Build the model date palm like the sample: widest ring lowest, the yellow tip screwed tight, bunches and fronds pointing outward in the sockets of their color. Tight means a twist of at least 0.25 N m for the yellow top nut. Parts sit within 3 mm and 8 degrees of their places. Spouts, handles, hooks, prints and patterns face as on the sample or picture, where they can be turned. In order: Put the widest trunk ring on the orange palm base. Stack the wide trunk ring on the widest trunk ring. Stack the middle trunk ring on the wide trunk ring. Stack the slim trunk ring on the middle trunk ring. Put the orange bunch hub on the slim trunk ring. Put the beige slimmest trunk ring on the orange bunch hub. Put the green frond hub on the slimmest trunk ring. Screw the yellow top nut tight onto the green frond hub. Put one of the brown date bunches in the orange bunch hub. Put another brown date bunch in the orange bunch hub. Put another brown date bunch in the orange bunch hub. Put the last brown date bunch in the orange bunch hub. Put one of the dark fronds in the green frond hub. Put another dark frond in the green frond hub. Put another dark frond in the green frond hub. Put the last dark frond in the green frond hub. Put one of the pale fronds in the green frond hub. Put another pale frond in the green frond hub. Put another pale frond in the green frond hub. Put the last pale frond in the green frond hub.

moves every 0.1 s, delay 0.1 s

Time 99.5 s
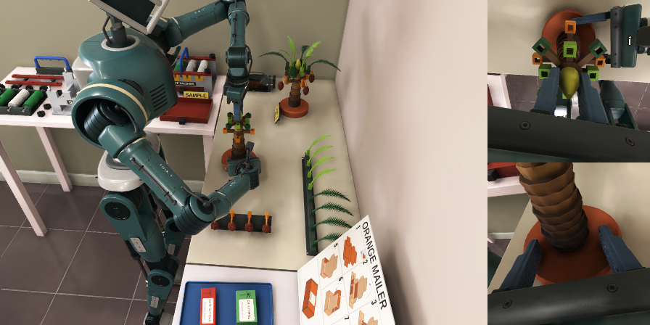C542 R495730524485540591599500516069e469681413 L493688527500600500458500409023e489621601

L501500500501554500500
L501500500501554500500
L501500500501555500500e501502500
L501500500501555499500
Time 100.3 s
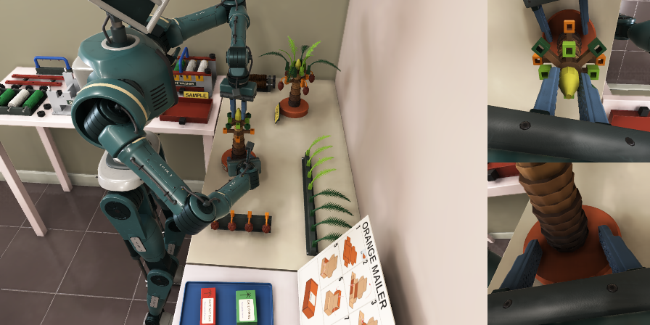C542 R495730524485540591599500516069e469681413 L494688527500600500411500546023e490624601

L500500500500554500500
L500500500500555500500e500502501
L500500500500555500500
L500500500500554499500
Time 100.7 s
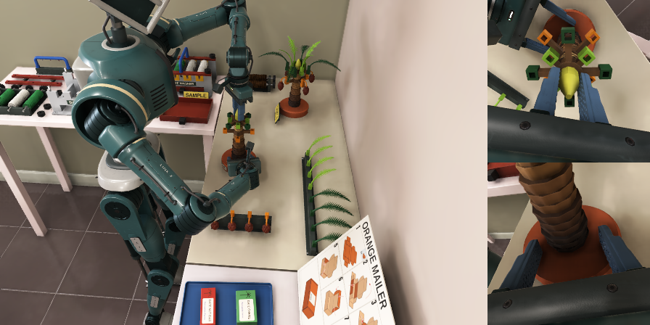C542 R495730524485540591599500516069e469681413 L494688527500600500472500596023e490625601

L500500500500554499500
L500500500501554500500e501501499
L500500500501554500500
L500500500501555500500
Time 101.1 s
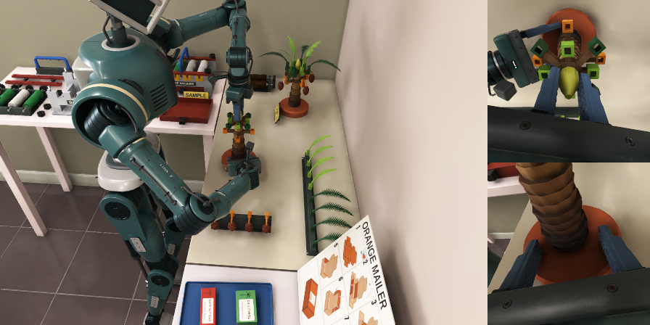C542 R495730524485540591599500516069e469681413 L494688527500600500549500587023e490627601

L500500500501555500500e501501499
L500500500501549500500
L500500500500530500500
L500500500500511500500
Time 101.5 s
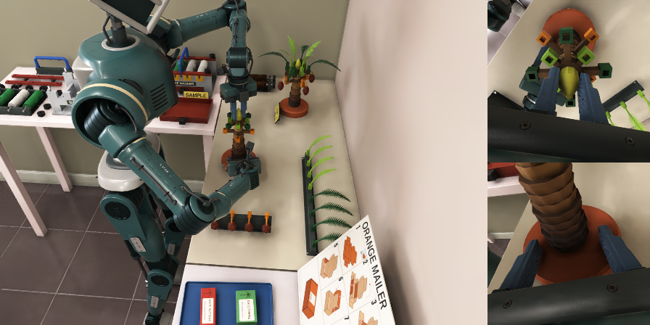C542 R495730524485540591599500516069e469681413 L494688527500600500595500531023e490627601

hold
hold
L500500500500499500510
L500500500500499500508
hold
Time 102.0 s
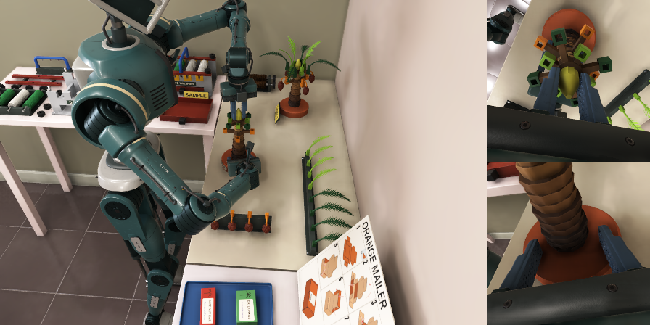C542 R495730524485540591599500516069e469681413 L494688527500600500596500528023e490628601

hold
hold
hold
L502500501500495500500
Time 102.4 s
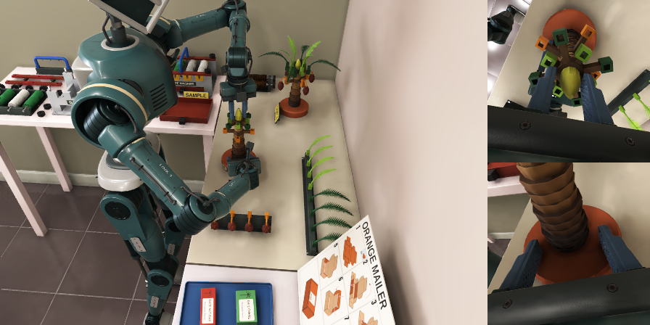C542 R495730524485540591599500516069e469681413 L493688527500600500596500528031e490627601

L502500501500476500500
L501501500500456500500e500496499
L501501500500447500500
L501500500500446500500
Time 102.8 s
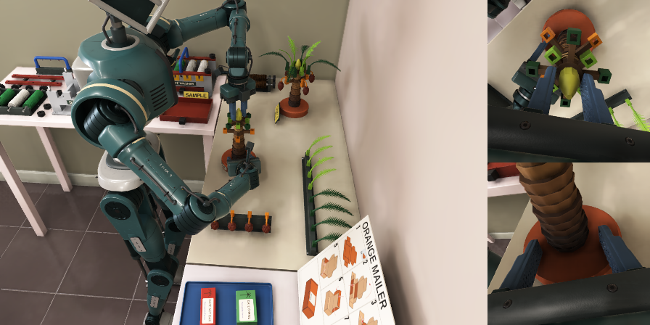C542 R495730524485540591599500516069e469681413 L493688527500600500568500573031e490626601

L501500500499446500500e499496500
L501501500499445500500
L501501501500445501500
L501500501500446501500e500497499
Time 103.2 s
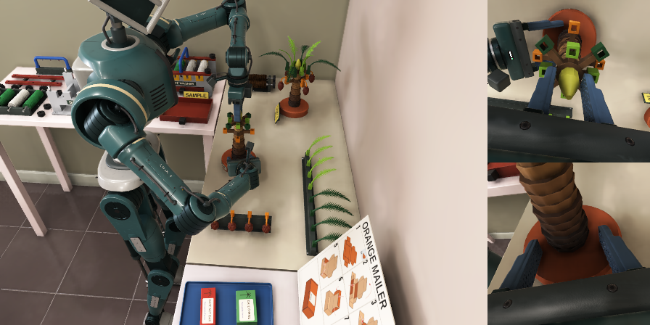C542 R494730524485540591599500516069e469681413 L493688527500600500494500600031e490626601

L501500500500446500500
L501501500500446500500e500495498
L501501500499446500500
L502500500499446500500
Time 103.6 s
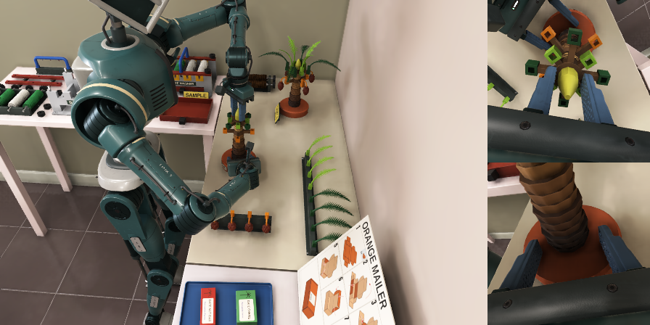C542 R495730524485540591599500516069e469681413 L493688527500600500424500565031e490624601

L501500500500445500500e500496499
L501501500500445500500
L501501500500446500500e500495499
L501501501499446501500
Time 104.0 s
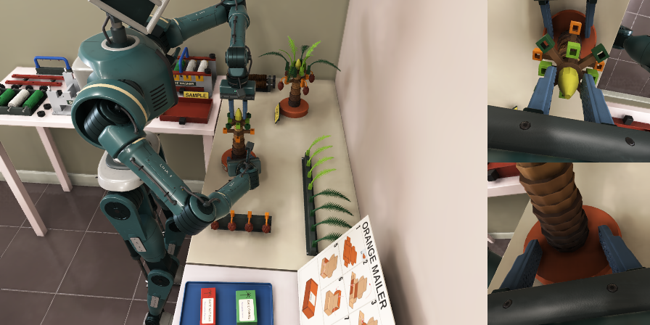C542 R495730524485540591599500516069e469681413 L493688527501600500400501490031e490622601

L501500501499446501500
L501500500499446500500e499494499
L501500500500446500500
L501501500500446500500
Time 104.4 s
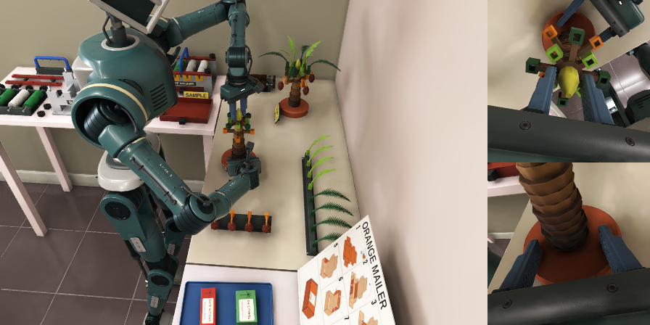C542 R495730524485540591599500516069e469681413 L493687527500600500438500422031e490620601

L501501500500445500500e500496499
L501501500499445500500
L501500500499446500500e499494499
L501500501499446501500
